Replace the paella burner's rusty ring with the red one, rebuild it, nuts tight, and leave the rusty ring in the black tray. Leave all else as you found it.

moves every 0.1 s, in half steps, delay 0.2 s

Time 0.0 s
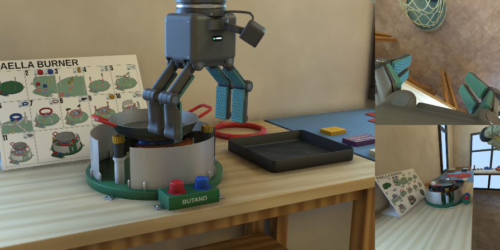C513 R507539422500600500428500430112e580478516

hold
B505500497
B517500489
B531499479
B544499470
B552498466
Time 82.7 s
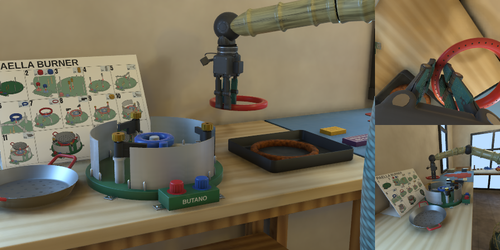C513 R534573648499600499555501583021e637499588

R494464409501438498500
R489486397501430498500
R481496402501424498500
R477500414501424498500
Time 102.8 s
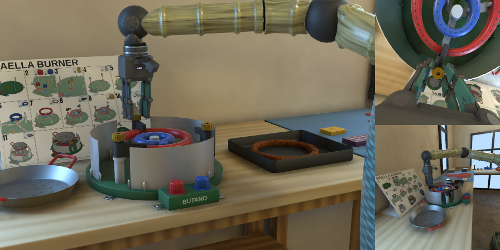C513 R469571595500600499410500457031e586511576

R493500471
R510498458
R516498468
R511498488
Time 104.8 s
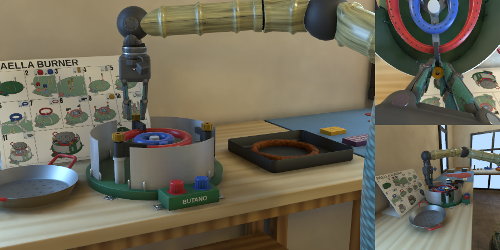C513 R469571592500600500400500499022e588508576

R501498498500514500500
R499498497500528500500
R499498497500534500500
R499498497500532500500
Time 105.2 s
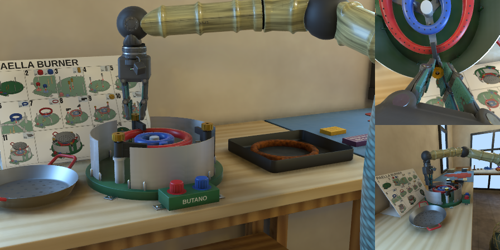C513 R469571592500600500400500505022e588508576

R500498500500522500500
hold
hold
R499498497499504502511
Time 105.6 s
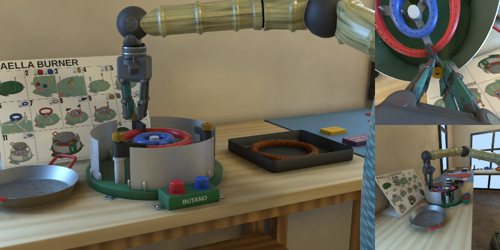C513 R469571592500600501403500524022e587507575

hold
R500500500500502500500
hold
R500498500
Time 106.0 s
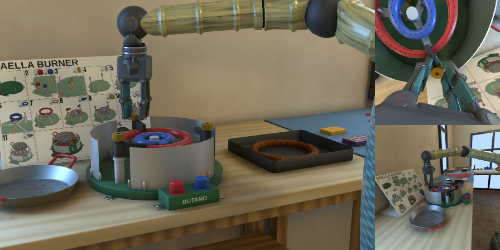C513 R469571592500600500403500526033e588507575

R501482498
R501462498500502500500
R506446497500512500500
R514438492500522500500
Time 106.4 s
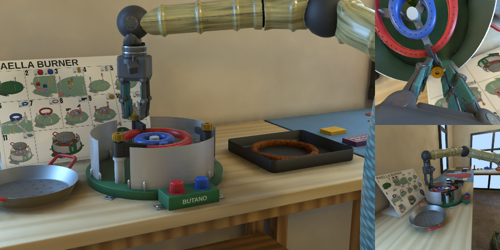C513 R469570592500600500403500526033e588506575

R527448485500542500500e525454496
R536466481500562500500e535452499
R541482477500572500500
R545494477498574499500
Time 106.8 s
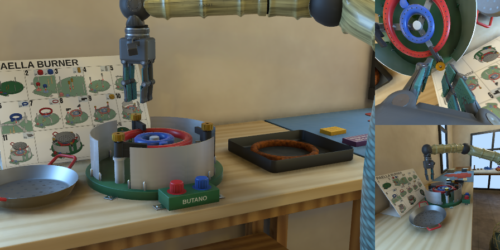C513 R472559590500600500410500543033e591498574

R545500477498576499500
R545500477500576500500
R543498476500576500500
R545498477498576499500
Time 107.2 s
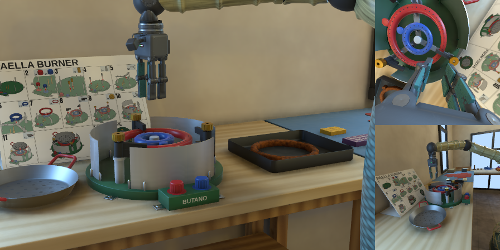C513 R482557586500600500446500584033e601490575

R543500476498576499500
R543500476500576500500
R545498477500576500500
R545498477500576500500
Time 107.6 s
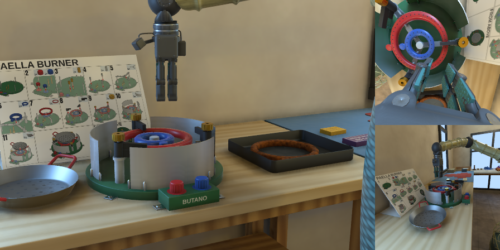C513 R491556580500600500499500600033e609482574

R543498476500576500500
R543500476498576499500e532454476
R543500476498574499500
R542506478500570500500
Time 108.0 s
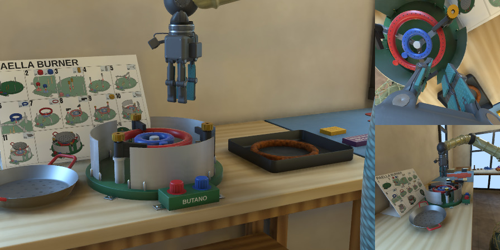C513 R501556575500600501554500584033e618473571

R532526484500556500500
R522550489500540500500
R510566494500522500500
R504568497
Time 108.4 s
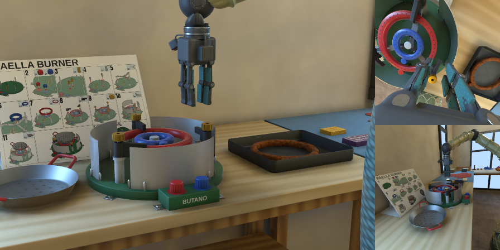C513 R510560570500600500589500545033e623464566

R500556500
R500540500
R501518498
R499504497
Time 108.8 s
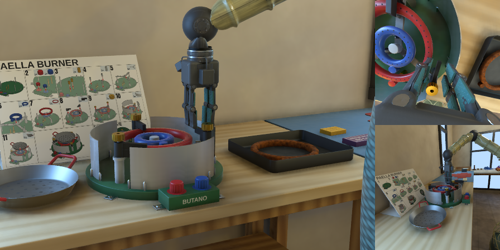C513 R511573570500600500592500539033e621467568

hold
hold
R500500500500500500467
hold
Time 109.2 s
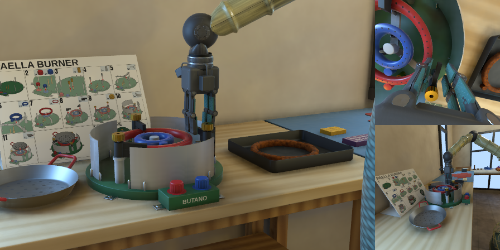C513 R511575570500600500592500539033e620468568

hold
hold
hold
hold
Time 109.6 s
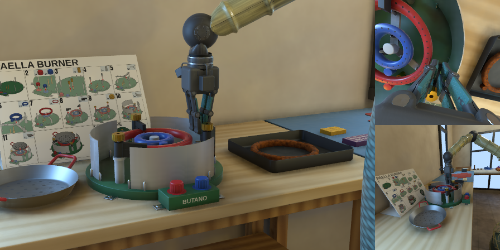C513 R511575570500600500592500539009e620468568

hold
R499496502
R499490502498498499500
R496488500500492500500
R494490499500486500500
R492490498500480500500
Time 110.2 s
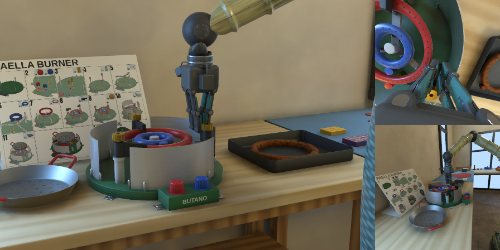C513 R511574570500600500591500542009e620468569

R493488496498478499500
R493488496498480499500
R493490496498482499500
R495498497500488500500
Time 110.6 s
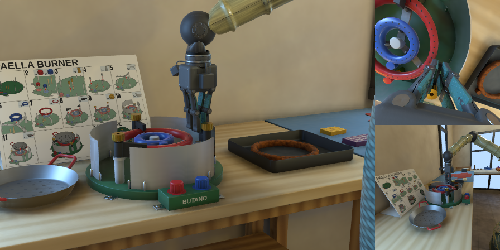C513 R509573569500600501585500553009e620469569

hold
hold
R495498497500488500500
R492498493500472500500
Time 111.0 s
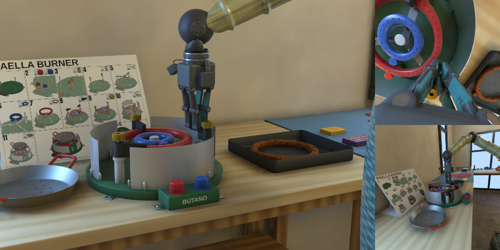C513 R509573569500600500581500559009e620470570

R489498491500464500500
R490498490498462499500
R491498488498462499500
R489498487499462502500
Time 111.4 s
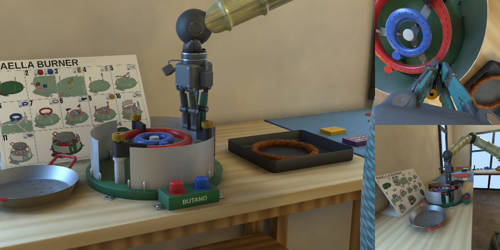C513 R507572567500600501567499574009e619472571

R492498486500460500500
R492500486500460500500
R493500484498462499500
R494498485500462500500
